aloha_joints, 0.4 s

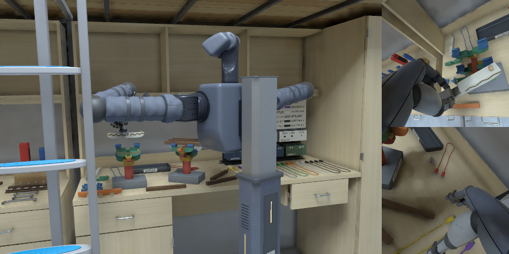R joints 15 101 -35 128 88 -36 23, 383 -326 156, -18 20 -96, 96 26 -12, 96, tips 15 -12 123, 21 106 124, 4 106 125, -13 107 122, -28 104 102. L joints 93 83 -78 132 72 -77 52, 444 319 293, 0 0 -100, -100 -2 0, 6, tips 15 -32 124, 16 -60 125, 7 -45 63, -10 -42 57, -22 -41 52. Torso joints 677. Base. Camera -919 892 478, 81 -57 -11, -58 -81 -2
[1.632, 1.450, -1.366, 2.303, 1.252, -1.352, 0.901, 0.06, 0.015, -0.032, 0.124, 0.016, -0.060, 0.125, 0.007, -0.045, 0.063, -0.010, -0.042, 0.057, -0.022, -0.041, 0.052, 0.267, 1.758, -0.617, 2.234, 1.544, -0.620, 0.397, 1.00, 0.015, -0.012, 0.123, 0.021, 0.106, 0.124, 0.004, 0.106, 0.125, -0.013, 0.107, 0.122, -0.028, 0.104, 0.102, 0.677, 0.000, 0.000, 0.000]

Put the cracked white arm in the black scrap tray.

[1.632, 1.443, -1.365, 2.300, 1.252, -1.355, 0.903, 0.00, 0.016, -0.040, 0.122, 0.017, -0.052, 0.123, 0.007, -0.044, 0.064, -0.011, -0.041, 0.057, -0.021, -0.041, 0.052, 0.268, 1.761, -0.619, 2.232, 1.550, -0.617, 0.391, 1.00, 0.015, -0.012, 0.123, 0.021, 0.106, 0.124, 0.004, 0.106, 0.125, -0.013, 0.107, 0.122, -0.028, 0.104, 0.102, 0.677, 0.004, 0.000, -0.096]
